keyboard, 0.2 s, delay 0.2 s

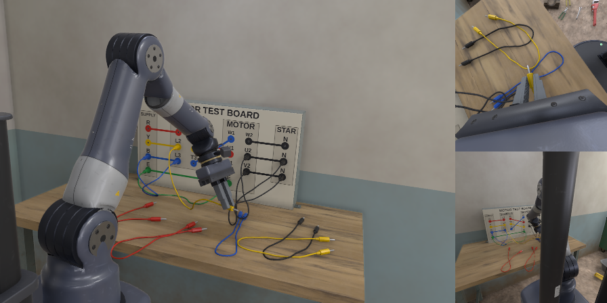R 22 402 969, 41 86 -29, -58 0 -82, 12. Base. Camera 503, 1 25 97, 100 -5 0

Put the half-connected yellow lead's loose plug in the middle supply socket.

> a36 r18 w12 q8 x12
